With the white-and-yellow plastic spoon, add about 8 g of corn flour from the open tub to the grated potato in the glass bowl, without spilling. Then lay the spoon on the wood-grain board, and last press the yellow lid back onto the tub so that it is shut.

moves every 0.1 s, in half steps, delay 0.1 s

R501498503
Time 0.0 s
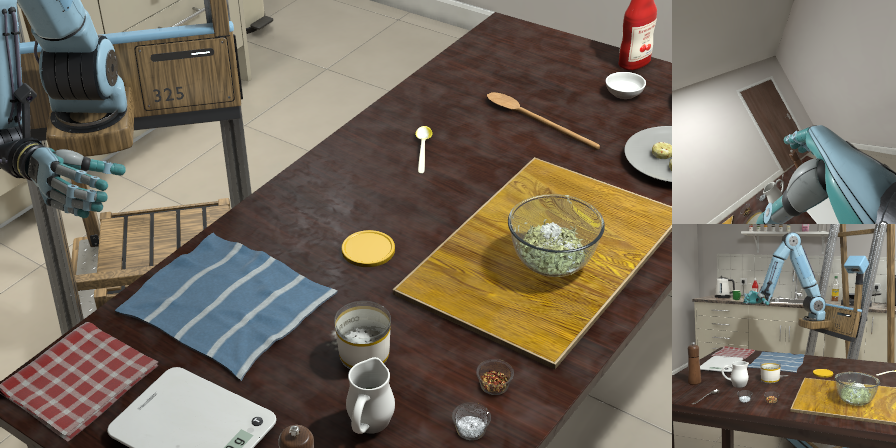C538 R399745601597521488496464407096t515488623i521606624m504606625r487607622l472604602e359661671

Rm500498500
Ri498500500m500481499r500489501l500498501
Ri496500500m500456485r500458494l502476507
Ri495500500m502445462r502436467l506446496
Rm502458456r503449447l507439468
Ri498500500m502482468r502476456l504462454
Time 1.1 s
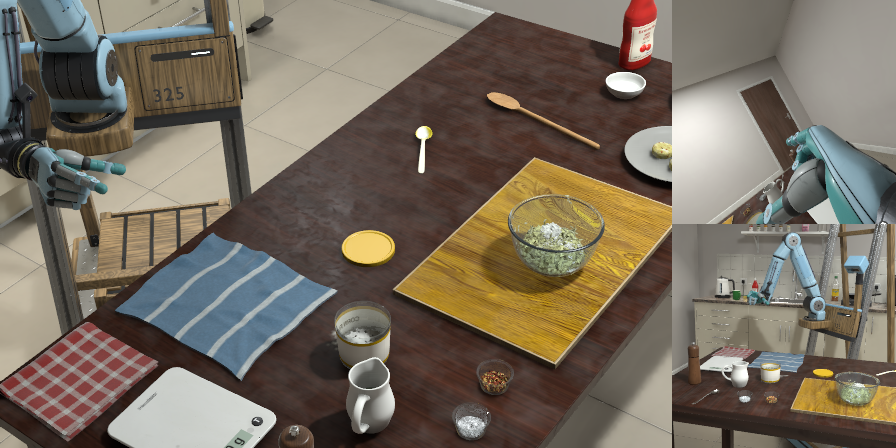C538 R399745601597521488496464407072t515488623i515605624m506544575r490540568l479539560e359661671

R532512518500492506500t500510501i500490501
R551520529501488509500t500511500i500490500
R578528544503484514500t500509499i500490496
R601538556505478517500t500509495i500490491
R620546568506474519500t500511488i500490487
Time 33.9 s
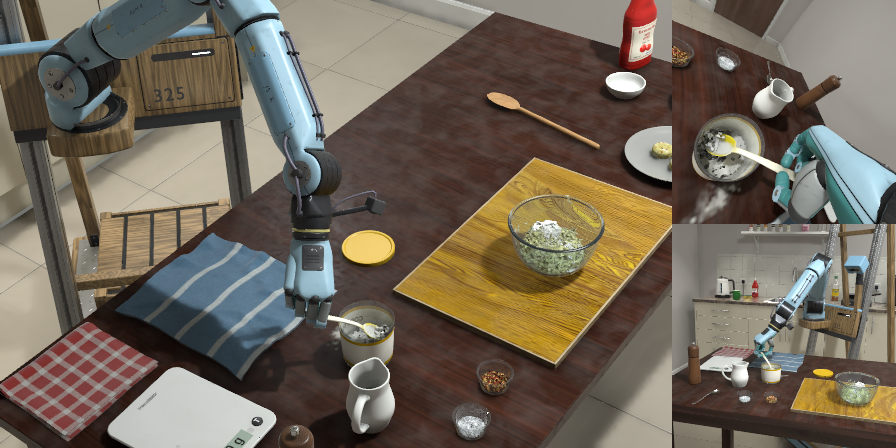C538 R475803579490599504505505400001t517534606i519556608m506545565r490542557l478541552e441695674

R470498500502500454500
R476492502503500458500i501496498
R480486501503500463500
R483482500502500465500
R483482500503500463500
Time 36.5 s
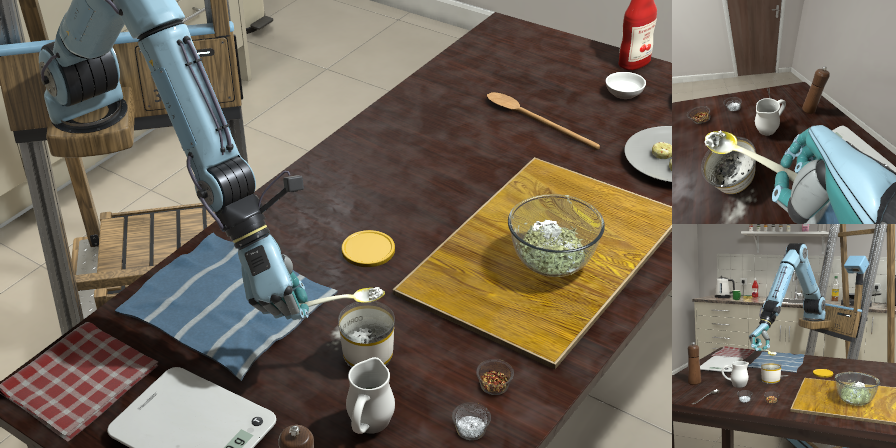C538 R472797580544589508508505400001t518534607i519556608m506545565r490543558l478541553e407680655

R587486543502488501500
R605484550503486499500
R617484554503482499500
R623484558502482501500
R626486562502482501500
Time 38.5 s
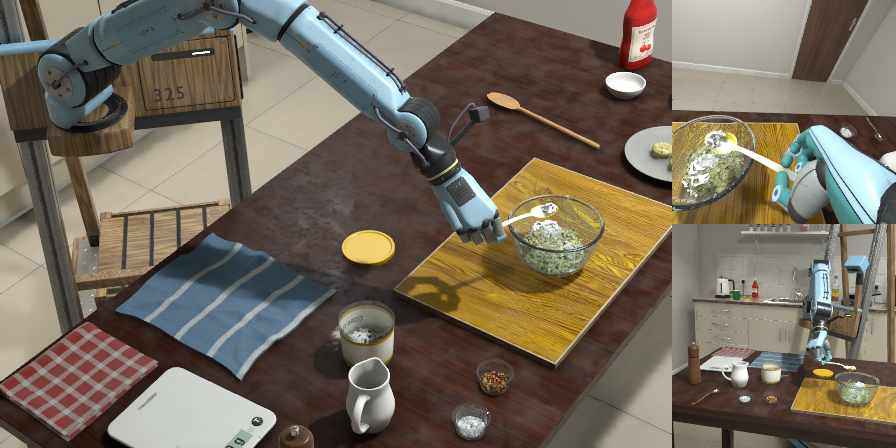C538 R550793617532592523542508410001t518534607i519556608m506545565r490543558l478541553e444702671

hold
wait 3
R496496499
hold
hold
R497496501
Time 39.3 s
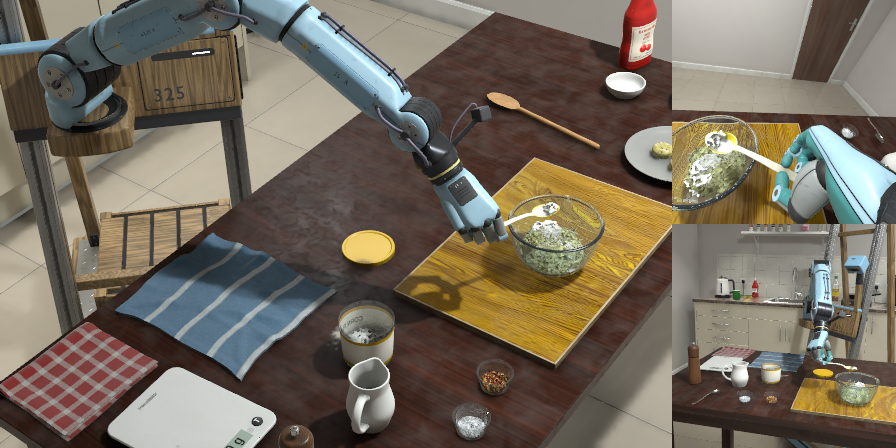C538 R550793617532592523542508410001t518534607i519556608m506545565r490543558l478541553e445702671

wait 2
R501494503495498502500
R503490503485496505500
R507482505471494510500
R508476507456492516500
R512470509446490520500
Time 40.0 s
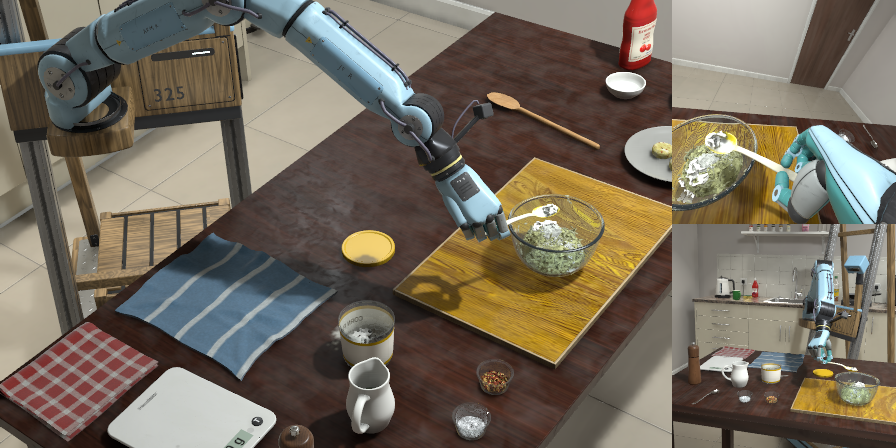C538 R551792617528595515544501410001t518534607i519556608m506545565r490543558l478541553e446702674

R514468509439488522500i501496498
R516466508434486523500t500505497i501495497m500500499r500500499l501501499
R516464508432486522500t500506497
R519462511433484524500t500507496i501494496l500501499
R524462515435480527500t501508496m500500499r500500499
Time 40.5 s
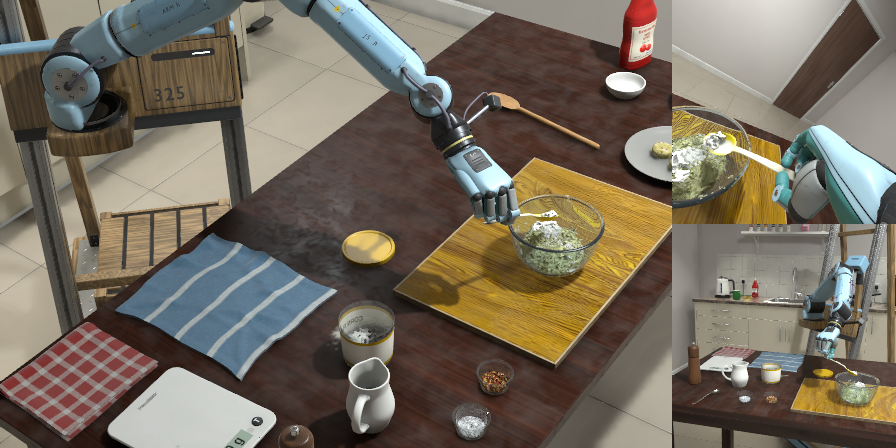C538 R553787616514596477553473420001t517534607i519555608m506545564r490543557l478542552e456706698

R534462519440476531500i501493496l500500499
R539464523444472535500
R544464525448470538500t501509495
R546464526451468541500
R547466524450468543500
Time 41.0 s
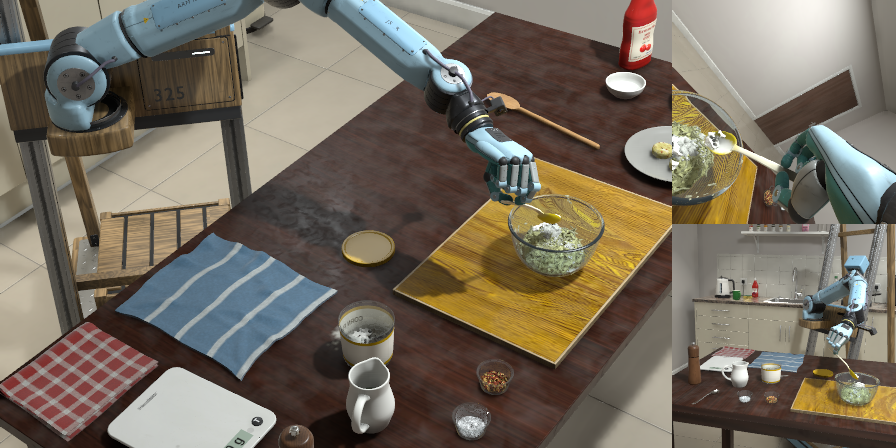C538 R560780619501582443574461445001t517534607i519555607m506545563r490543556l478542551e463716714

R547466524452468544500
R542468524452470542500
R539470521456472537500
R532476518466476530500
R523480513475482523500
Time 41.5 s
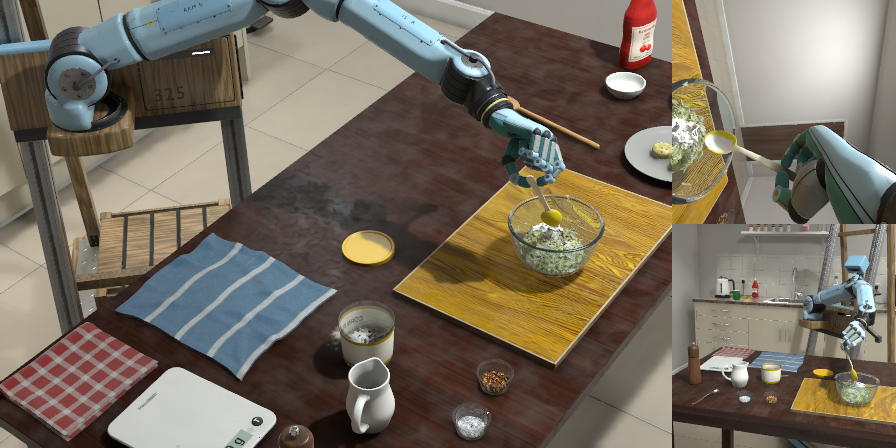C538 R568773622495560420592472473001t517534607i519555607m506545563r490543556l478542551e465722716

R512486507t501506496i501496498
R505490504t500504497i500497499
R499492502497498501500m500500501r500500501l501500501
hold
R497496501t500504498m500500502
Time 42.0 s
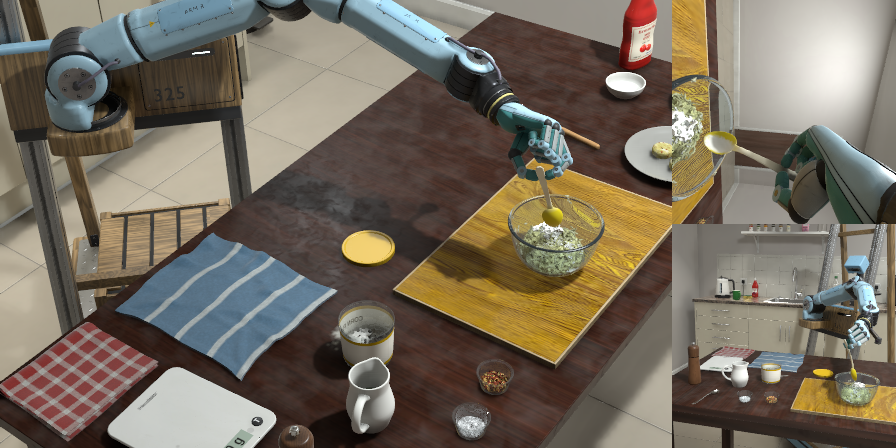C538 R571771623495552415595477481001t517534606i519556608m506545563r490543557l478542551e465724717

hold
hold
R492494499503504497500
R487492495508510495500
R474486488517522487500
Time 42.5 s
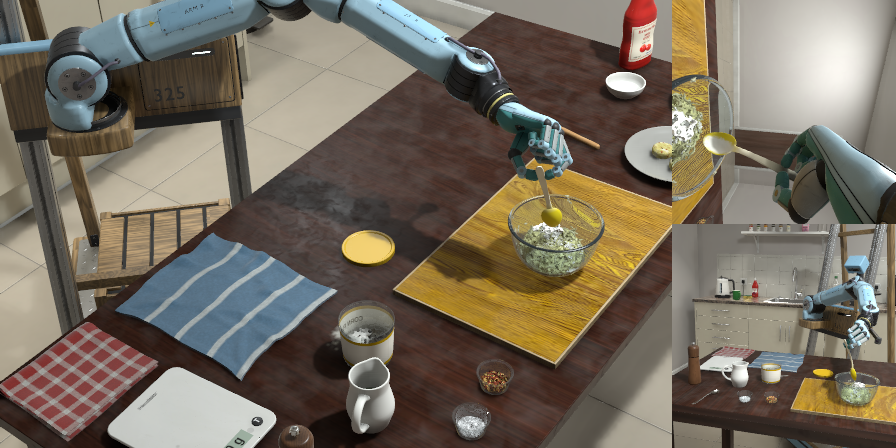C538 R571771623495553415595477480001t517534606i519556608m507545565r490543557l479542552e465724717

R463482484526532482500
R447480481537542475500
R434484482546546472500
R419500483557544474500
R407516491565540475500t501505497i501496498
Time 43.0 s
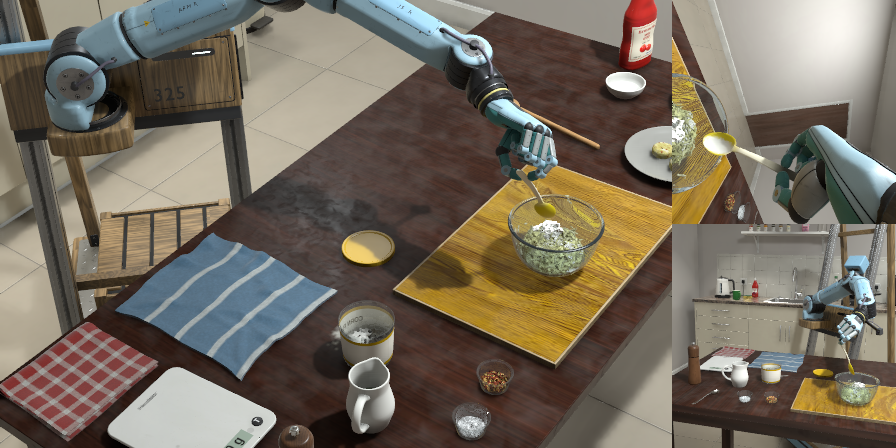C538 R562769620486571431584471453001t517534606i519556608m507545565r490543557l479542552e463717712

R394532497572532478500t501506497i501495498m500500499
R387546505576526479500i501495497r500500499
R384556508579522478500t501507496i501494497m500500498l500500499
R388564510579518478500t501508495i501493496
R403574509573514476500t501509495
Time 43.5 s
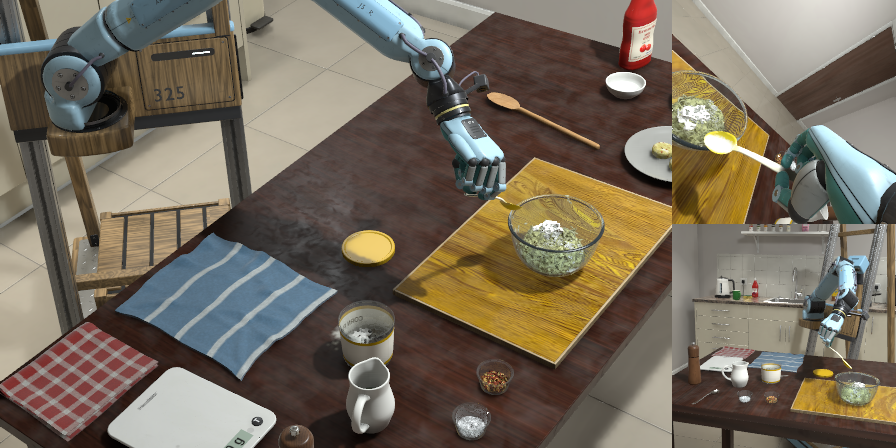C538 R541779621488596476568490427001t518534606i519555608m507545563r490543556l478542551e452698701

R421584507563510474500r500501499
R447598506552508470500
R466610500542504468500
R482620498534502466500
R489622496530500466500
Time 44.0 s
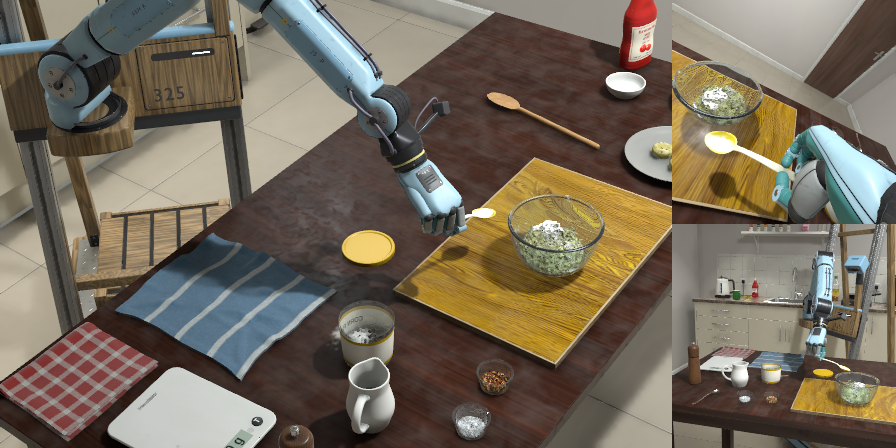C538 R529798624506599514563507423001t518534606i519555608m507545563r490543556l478542551e440691679

R492614497524500469500
R492600497520500475500
R496576499513500481500
R496558499
R498536499505500493500t500506497i501495498
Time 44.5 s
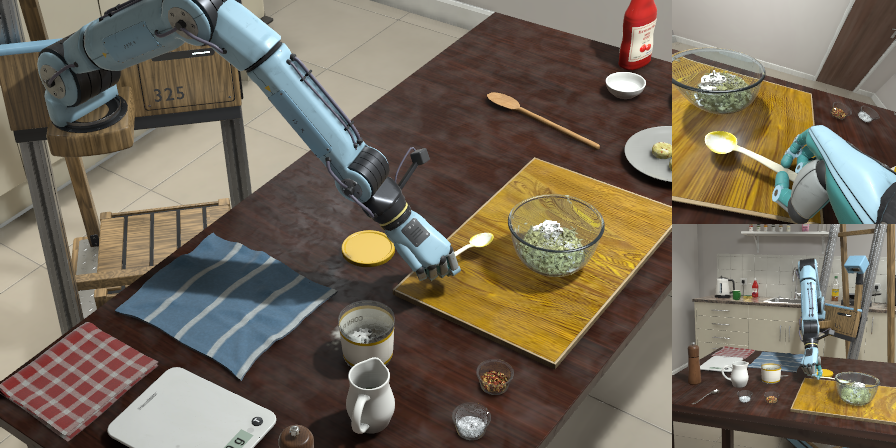C538 R529818623523593528564507424001t518534606i519555608m507545563r490543556l478542551e435701658

R497522501t500504498i500497499
R498510499m500500501r500499501l500500501
hold
Ri501497498m500500502r500499502
hold
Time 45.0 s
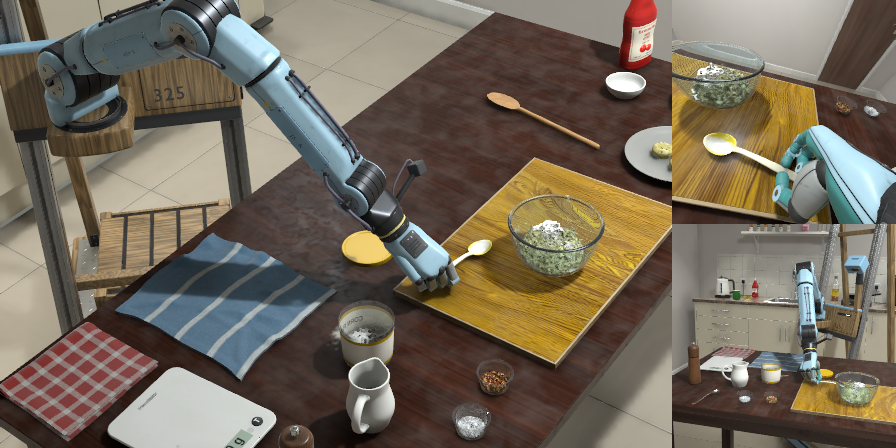C538 R529822623525592530564507424001t517534606i519556608m507545564r490542557l478542552e435705653

hold
hold
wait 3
R501498503t500502499i500498499
Rt501500500i500499500
Rt500499500i500501500
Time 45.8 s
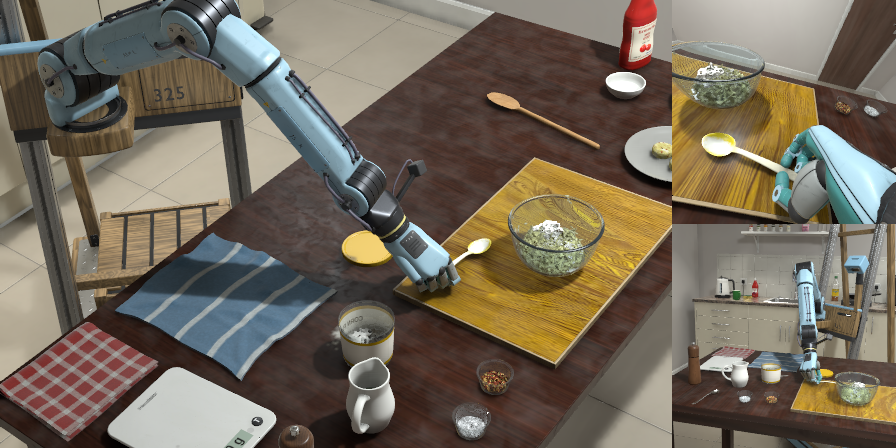C538 R529822623525592530564507424001t517534606i519556608m507545565r490542558l478542552e435705653

Rt500499500
Rt500498500i500502500
Rt500497500i500505500m500499503r500500502l500500501
Rt500494501i499508500m500499505r500498503l500500503
Rt499492500i498510500m500499507r500497504l501498505
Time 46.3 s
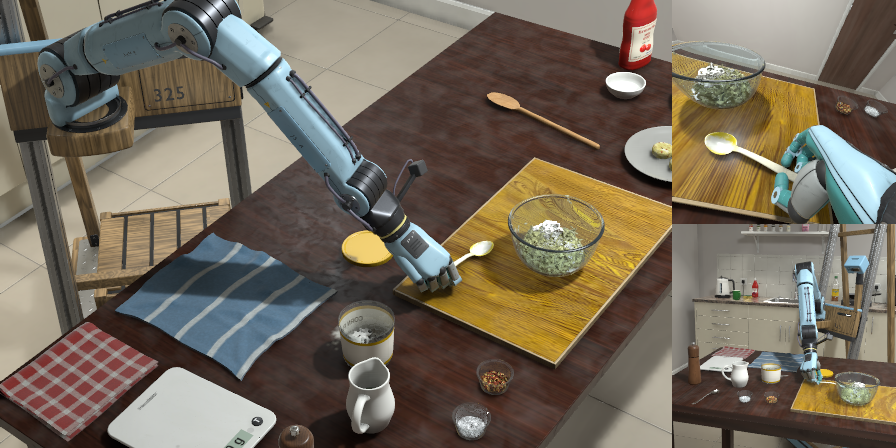C538 R529822623525592530564507424005t518531607i519559608m507544567r490542559l478542552e435705654

Rt499494501i498508500m500500506r500498504l500499503
Rt500498500r500499503l500500502
Rr500500502l501499503
Rt500500499m500500501r500501503
Rt500500499r500500502l500500501
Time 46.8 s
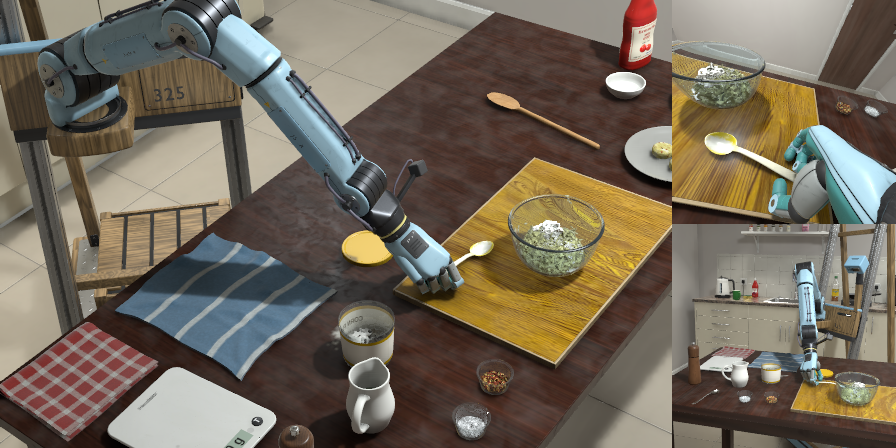C538 R529822623525592530564507424016t517525607i517569608m507544573r490539563l478540557e435705654

Rr500501502l500500501
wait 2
R497494501
R497488501
R497476501
R499460502
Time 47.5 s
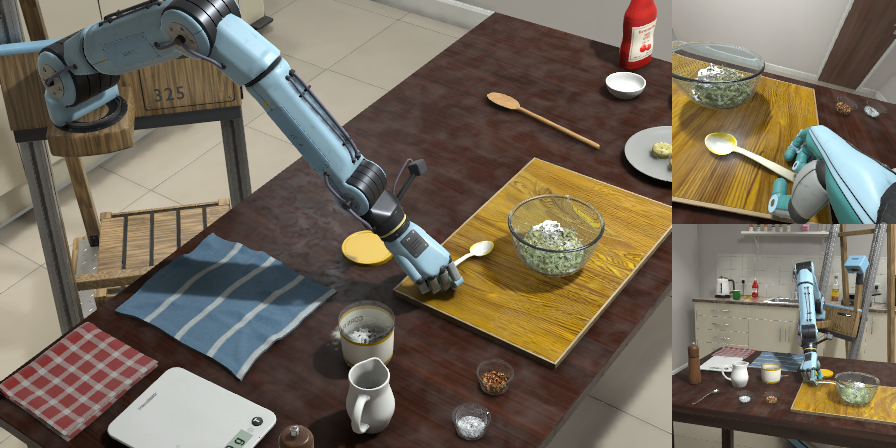C538 R529821623525592530564507424016t517525606i517569608m507543574r490540566l479539559e435705654

R499444502
R499436502
R499438502
R499450502
R499464502
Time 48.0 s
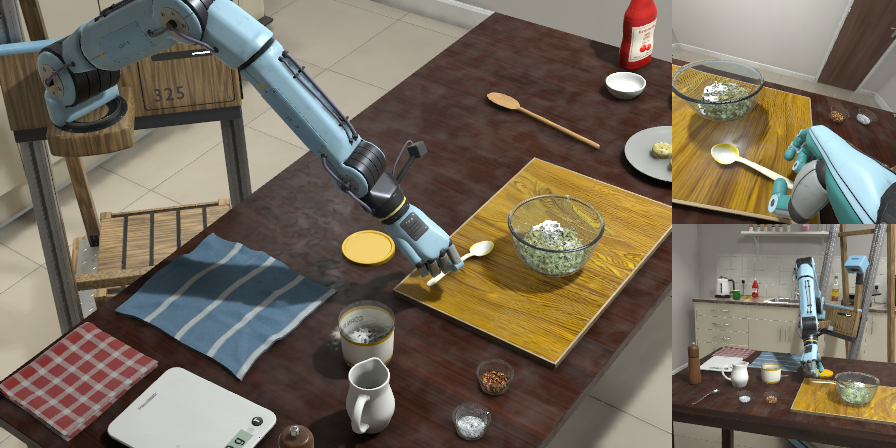C538 R529811623525592530564507424016t517525606i517569608m507543574r490540566l479539559e432699656

hold
hold
hold
hold
R491494507497498501500
R482490515495494502500
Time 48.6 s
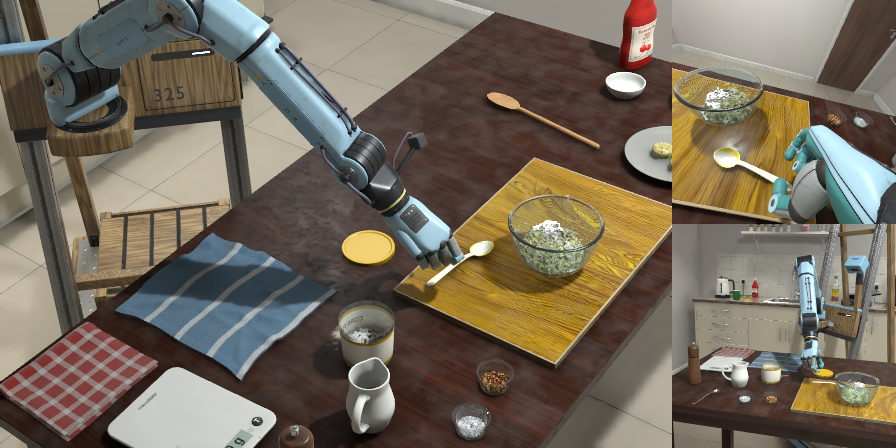C538 R529808624525592530564507424016t517525606i517569608m507543574r490540566l479539559e431697657

R464484529490488505500
R447482546485480507500
R425480564478472509500
R409484579472464511500
R397494588470462512500
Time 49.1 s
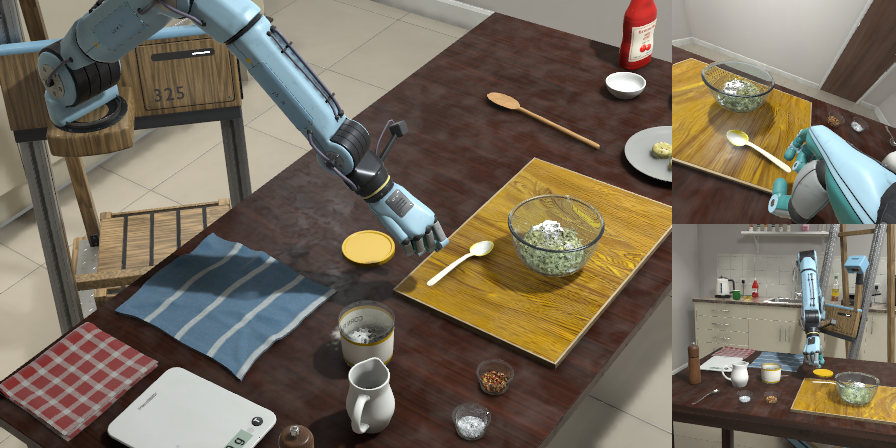C538 R520806631518596523573503431016t517525606i517569608m507543574r490540566l479539559e428690661

R395508587472460513500
R406518581474464512500
R419524568479470511500
R440524553484478509500
R459518536489486507500e511492538
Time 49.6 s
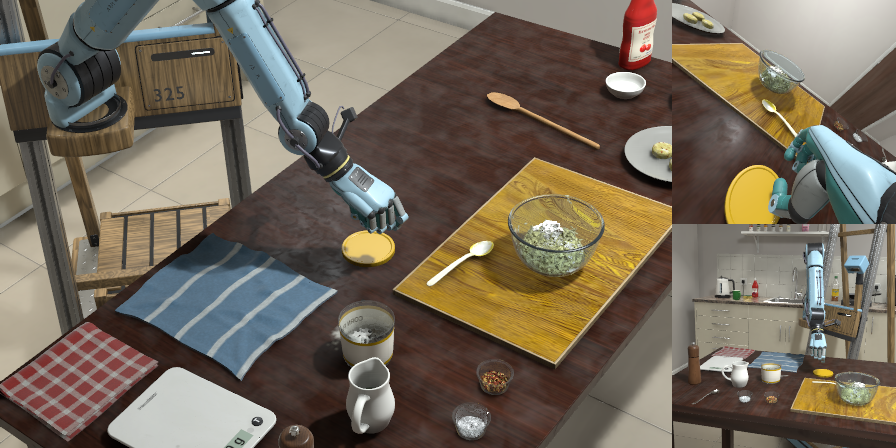C538 R501808645507599508587498451016t517525606i517569608m507543574r490540566l479539559e424679673

R476512519492492504500e510496525
Re505498515
hold
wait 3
Rt500496505i499508504m499501505r500500501
Rt500479514i499527508m498512524r499502515l501499507
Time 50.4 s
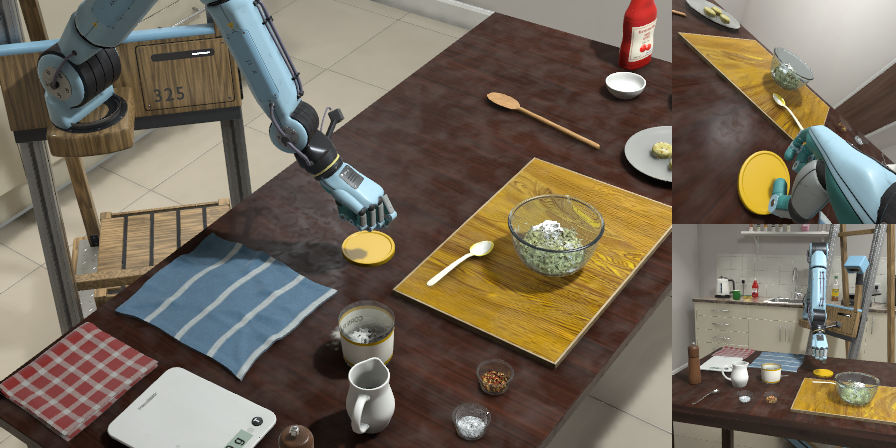C538 R497811649504600504589498455016t517525606i517569608m507543574r490540566l479539559e426678679

Rt500459512i501542506m497546540r496523541l499505529
Rt498449499i503543498m498577530r494563545l494539545
Rt496460489i505535491m499574509r496580524l489578523
Rt498478487m501546493r499567498l491578496
Rr503534490l497546481
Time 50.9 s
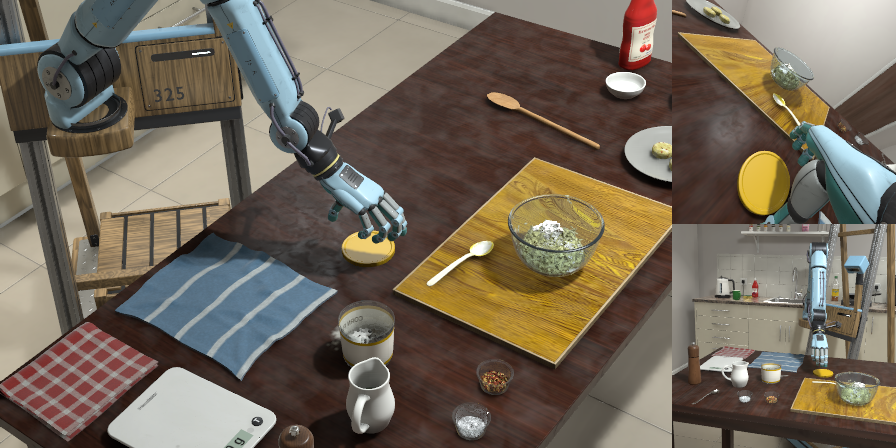C538 R497811649504600504589498455096t516472615i519620612m503614615r485595616l471575606e426678678

Rt501497496r502514493l501516486
Rt500503503i501498502m500498502r502501501l503498502
R499502502t500507506i500494505m500494505r500494505l503493507
R499506504t500511509i500491508m500490508r500490508l502490509
R500516504t500511507i500489508m500489508r500489508l501491508
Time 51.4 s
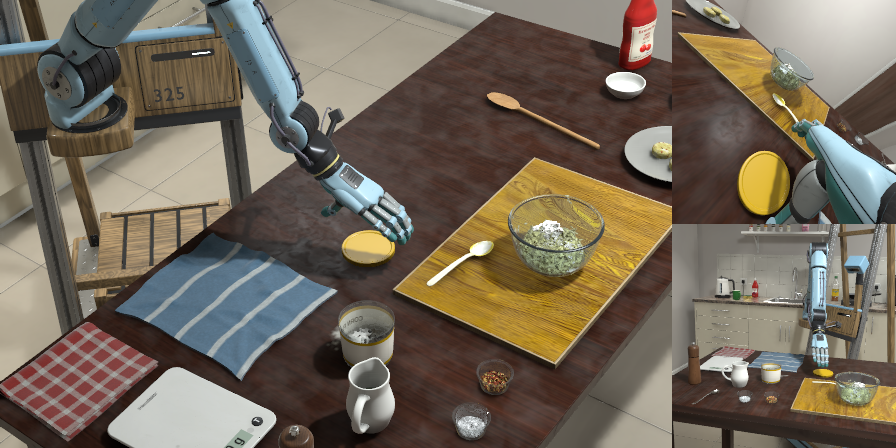C538 R497811649504600504589498455096t515467610i521627610m504628611r488627608l471619591e426678678

R500522506t500508505i500489508m500489508r500489508l500497503
R500528506t500505503i500493505m500495504r500495503l500496503
R500530506t500503502i500494503m500495503r500495503
R500530506t500503502i500496502m500496502
R500528504t500500501i500496502m500497501
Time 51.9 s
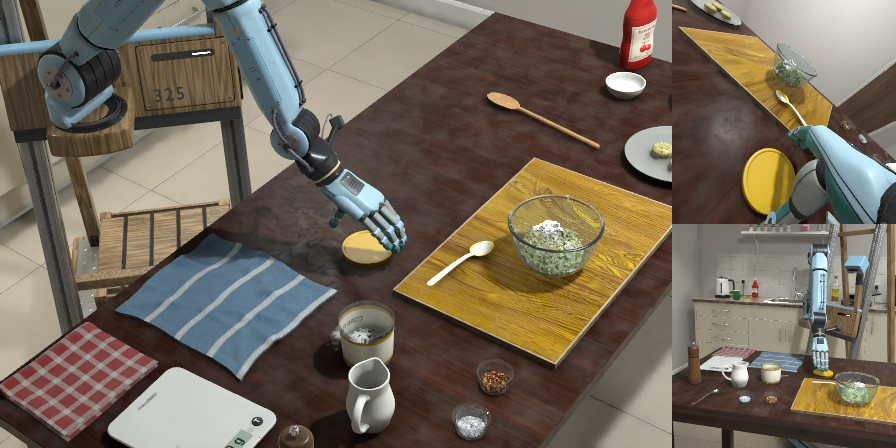C538 R498816649504600504589498455096t515480619i521612620m504614621r487614618l472609599e430682678

R499524504t500505501i500493503m500495502
R499520502t500497498i501500500m500499501
R497518501t500503501i500501500m500501500
R497518501t500500501i500504499m500502500
R500514500t500502501
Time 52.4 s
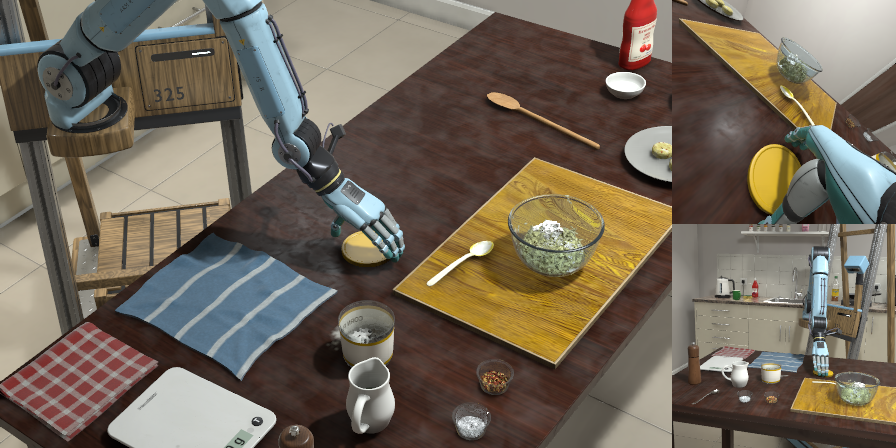C538 R498820650504600504589498455096t515481619i521610622m504611623r488612619l472609599e432684677

R500510500
hold
hold
hold
Rt500502502i500494503m500496502r500497502l500496503
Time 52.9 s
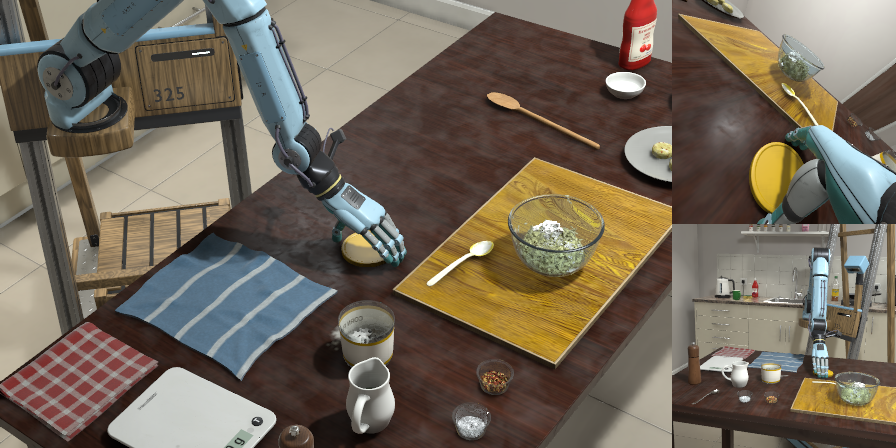C538 R498822650505600504589498455096t515483620i521611622m504612623r488612619l472609599e434686677

Rt500504502i500492503m500494502r500496503l500495504
Rt500505503r500495503
Rt500507503m500493502r500494501l500497502
Ri500498501r500494500l500497502
Rt500506502i500495501r500495500l500497502
